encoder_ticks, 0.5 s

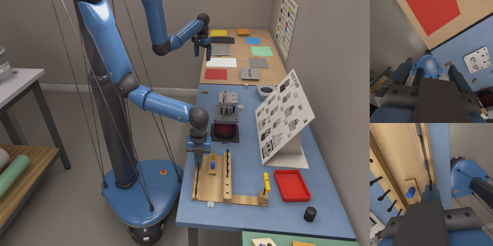R joints 6 8 78 0 -86 70, 483 -257 873, 0 0 -100, -97 -25 0, 5. L joints 62 -1 112 0 -111 0, 239 516 1002, 0 0 -100, 88 -47 0, 94. Torso joints 845. Base. Camera 742 -1010 1650, -31 75 -59, 93 37 -3
2113,2144,2931,2046,1071,2839,5,2755,2036,3324,2048,783,2047,94,845,0,0,2048

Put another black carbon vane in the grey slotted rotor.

2109,2134,2999,2046,1013,2809,6,2755,2036,3324,2048,783,2046,94,845,0,0,2048
